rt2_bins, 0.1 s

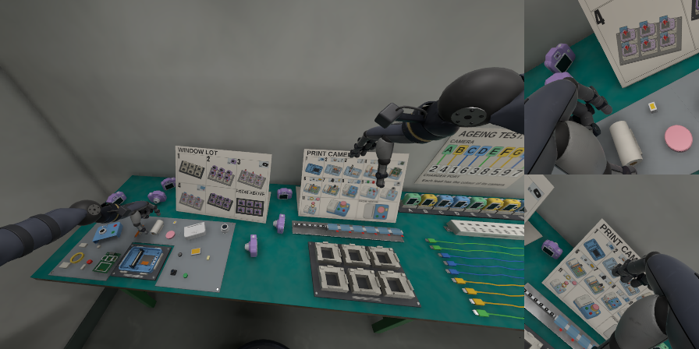R 450 -308 387, 0 0 -100, 100 0 0, 96, tips 15 -12 123, 21 106 124, 4 106 125, -13 107 122, -28 104 102. L 590 384 59, -5 -22 -97, -98 22 0, 46, tips 15 -5 125, 15 -88 126, 6 -43 74, -10 -40 66, -21 -39 60. Base. Camera 135 -10 657, 76 -8 -65, -11 -99 0

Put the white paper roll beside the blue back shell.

0 128 128 128 128 128 128 0 128 128 128 128 128 128 128 128 128 128 128 128 128 128 128 128 128 128 128 128 128 133 128 128 128 128 128 128 128 128 128 128 128 128 128 128 128 128 128 128
